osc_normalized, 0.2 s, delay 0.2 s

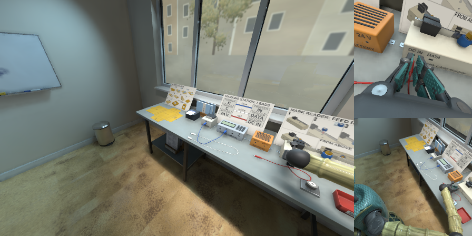R 883 -392 66, 76 -29 -58, -35 -94 1, 11. Base. Camera 135 35 621, 81 35 -48, 39 -92 0

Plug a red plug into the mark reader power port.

[0.028, -0.007, 0.003, 0.000, 0.000, 0.000, 1.00, 0.000, 0.000, 0.000]
